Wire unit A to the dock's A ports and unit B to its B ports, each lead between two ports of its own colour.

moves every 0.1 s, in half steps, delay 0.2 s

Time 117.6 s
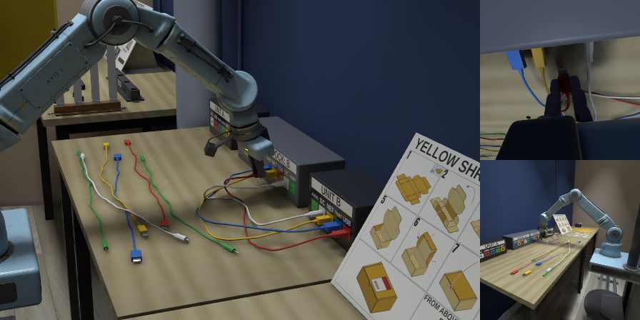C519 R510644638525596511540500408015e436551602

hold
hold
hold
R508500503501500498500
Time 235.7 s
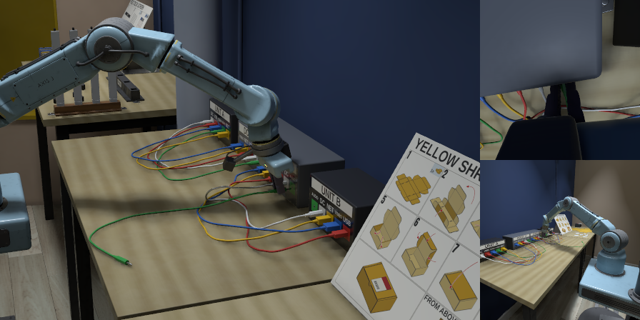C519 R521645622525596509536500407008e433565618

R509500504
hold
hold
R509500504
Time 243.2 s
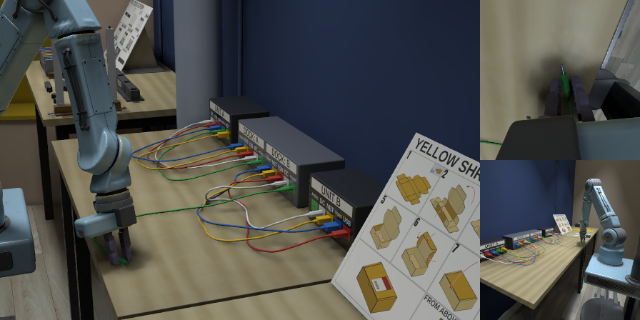C519 R446654551518597481427500432017e410531582

hold
hold
hold
hold
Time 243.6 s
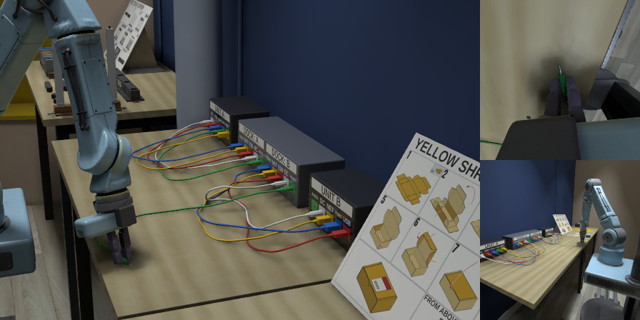C519 R446654551518597481427500432009e410531582

hold
hold
R502478501500498500500
R506452502500494500500
R521432512500484500500
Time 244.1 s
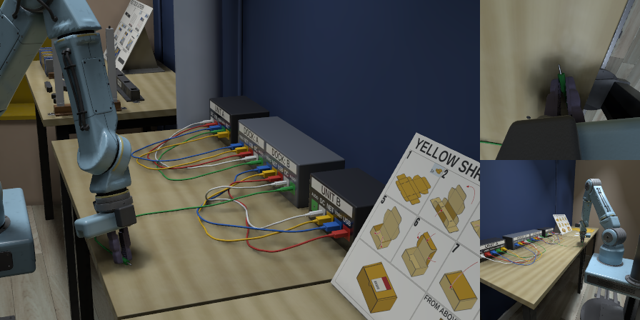C519 R445654551518597481427500432008e409530583

R540428520500472500500
R559438531500466500500
R573456538500464500500
R585478546500464500500
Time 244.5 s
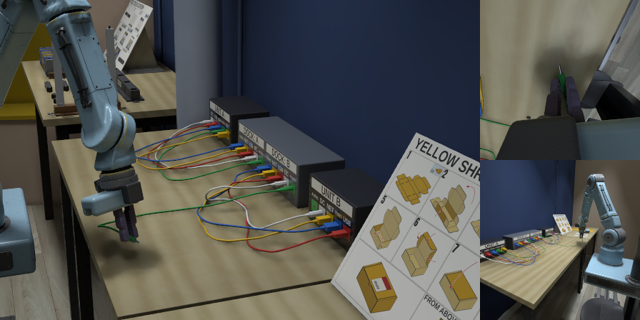C519 R452640554521596484438500422008e400524588

R589490547500466500500
R592498549500466500500
R594500550501466498500
R594502550501466498500
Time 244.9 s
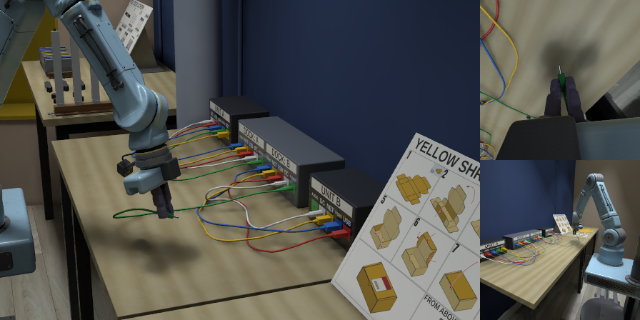C519 R470635564524597489461500408008e407528590

R592502549500466500500
R592500549498466499500
R592500549499468497500
R592500549501468498500
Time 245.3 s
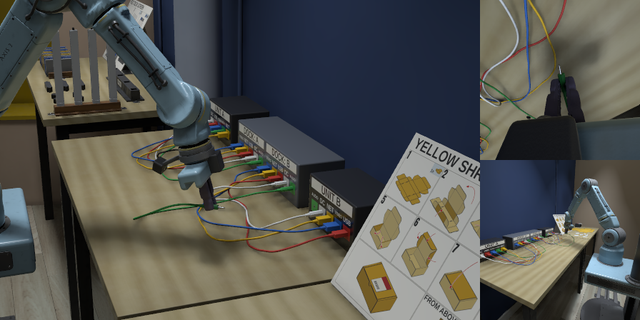C519 R493635576526597497489499401008e417535590

R592502549501466498500
R589506547500466500500
R583514545500466500500
R572532537501468498500
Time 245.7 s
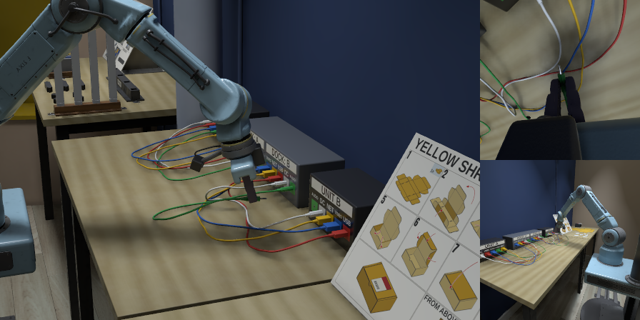C519 R510635585526596503511500401008e429546590

R558546528501472498500
R547544520501480498500
R536530515500488500500
R520512506
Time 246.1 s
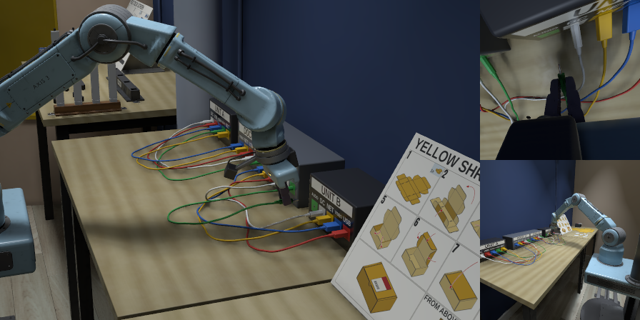C519 R526644593525596509534500406008e439559589

hold
hold
hold
hold
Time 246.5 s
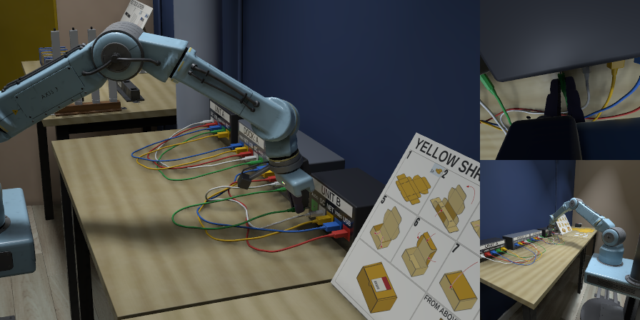C519 R528645594525596510536500407008e441562589

R500500500
hold
R499500502
R499500502
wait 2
R508500503501500498500
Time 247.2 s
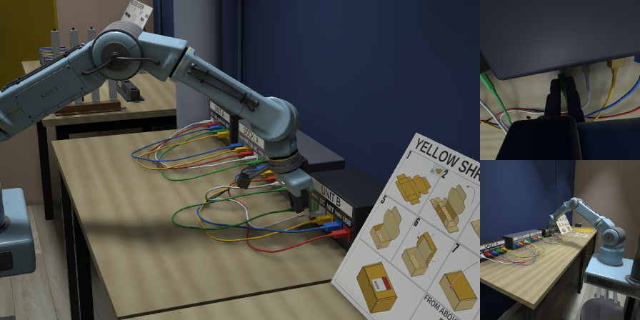C519 R528645595525596509536500407008e441562589

R515502506
R517502507
R515500506
R515500506
R513500506
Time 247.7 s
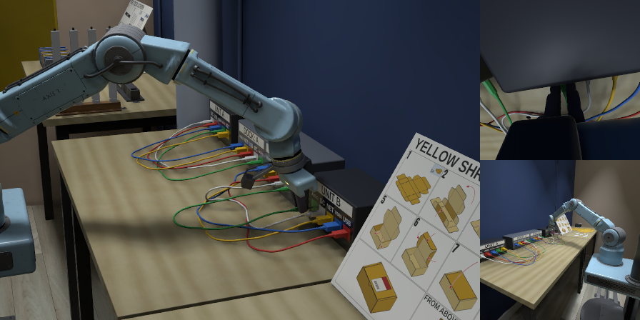C519 R531645596525596510536500407008e443565590

R511500505
hold
hold
hold
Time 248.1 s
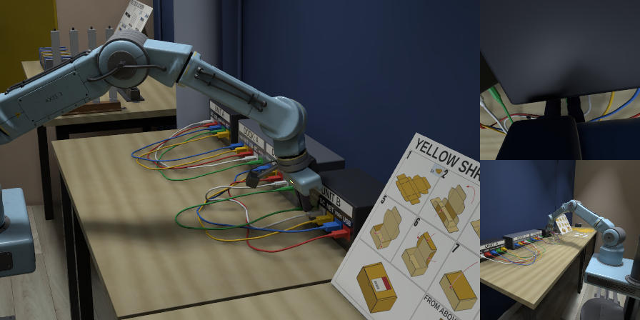C519 R533645596525596510535500407008e444567590

R511502505
R517502507
R520500509499498497500
R520502509
R517502507
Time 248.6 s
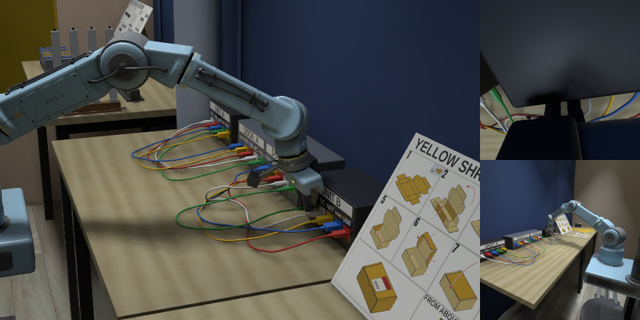C519 R534645597524597510536500407008e445569591

hold
R508502503
R499502502
R497502501
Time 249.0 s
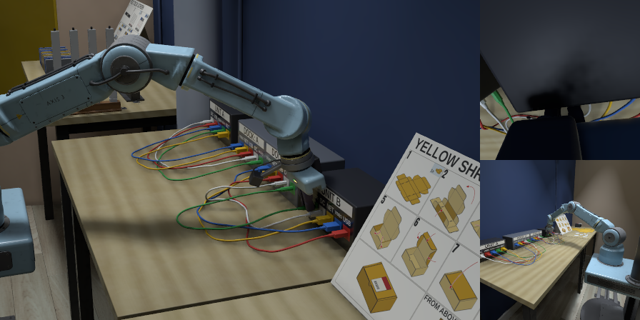C519 R534645597524597509536500407008e445569591

hold
hold
R497500501502500501510
R497500501502500501505
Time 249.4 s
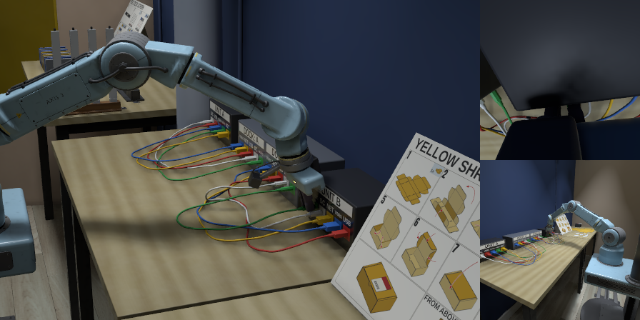C519 R534645597526596509536499407008e444567591

R498500499500500500500
R500500500
R499496502
R493476500
